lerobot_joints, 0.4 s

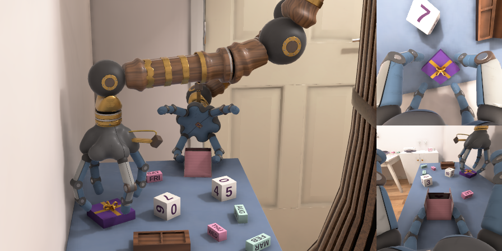R joints 78 18 -115 67 113 -57 17, 464 73 892, 4 98 -21, 70 -18 -69, 183, tips 0 -142 158, 140 0 161, 2 61 179, -63 -2 179. L joints 3 20 13 68 -4 -87 -71, 674 363 871, 0 0 -100, -56 83 0, 104, tips 0 62 179, 63 0 179, 0 -62 179, -62 0 179. Torso joints 645. Base. Camera 523 1665 1472, -2 -95 -31, -100 2 0
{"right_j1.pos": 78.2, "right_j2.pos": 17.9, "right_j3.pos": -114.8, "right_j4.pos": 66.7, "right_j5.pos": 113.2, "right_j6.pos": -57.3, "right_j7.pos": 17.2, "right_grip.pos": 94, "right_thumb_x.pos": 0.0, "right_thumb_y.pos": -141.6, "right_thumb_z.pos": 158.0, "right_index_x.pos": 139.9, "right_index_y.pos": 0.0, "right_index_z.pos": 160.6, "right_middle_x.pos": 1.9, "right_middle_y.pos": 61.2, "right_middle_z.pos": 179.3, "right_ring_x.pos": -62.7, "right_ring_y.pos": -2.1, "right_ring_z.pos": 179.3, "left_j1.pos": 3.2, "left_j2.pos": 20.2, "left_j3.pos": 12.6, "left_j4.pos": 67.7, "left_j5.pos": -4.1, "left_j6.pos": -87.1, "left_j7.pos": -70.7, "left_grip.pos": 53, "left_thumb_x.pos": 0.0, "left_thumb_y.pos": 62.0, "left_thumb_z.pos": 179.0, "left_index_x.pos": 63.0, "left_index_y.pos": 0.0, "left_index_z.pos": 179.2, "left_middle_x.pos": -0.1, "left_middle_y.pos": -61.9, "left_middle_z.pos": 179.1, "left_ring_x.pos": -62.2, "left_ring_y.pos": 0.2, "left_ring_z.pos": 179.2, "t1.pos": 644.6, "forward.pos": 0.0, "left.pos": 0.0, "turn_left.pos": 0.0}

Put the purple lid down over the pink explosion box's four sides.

{"right_j1.pos": 78.1, "right_j2.pos": 17.9, "right_j3.pos": -114.7, "right_j4.pos": 66.7, "right_j5.pos": 113.2, "right_j6.pos": -57.4, "right_j7.pos": 17.1, "right_grip.pos": 86, "right_thumb_x.pos": 0.0, "right_thumb_y.pos": -141.6, "right_thumb_z.pos": 158.5, "right_index_x.pos": 140.0, "right_index_y.pos": 0.0, "right_index_z.pos": 160.5, "right_middle_x.pos": -1.6, "right_middle_y.pos": 55.7, "right_middle_z.pos": 178.5, "right_ring_x.pos": -56.9, "right_ring_y.pos": 1.3, "right_ring_z.pos": 178.5, "left_j1.pos": 3.8, "left_j2.pos": 21.0, "left_j3.pos": 12.4, "left_j4.pos": 62.2, "left_j5.pos": -4.4, "left_j6.pos": -82.3, "left_j7.pos": -70.6, "left_grip.pos": 54, "left_thumb_x.pos": 0.0, "left_thumb_y.pos": 61.7, "left_thumb_z.pos": 178.5, "left_index_x.pos": 62.8, "left_index_y.pos": 0.0, "left_index_z.pos": 179.1, "left_middle_x.pos": -0.1, "left_middle_y.pos": -61.7, "left_middle_z.pos": 179.2, "left_ring_x.pos": -62.5, "left_ring_y.pos": 0.2, "left_ring_z.pos": 179.1, "t1.pos": 644.6, "forward.pos": 0.0, "left.pos": 0.0, "turn_left.pos": 0.0}
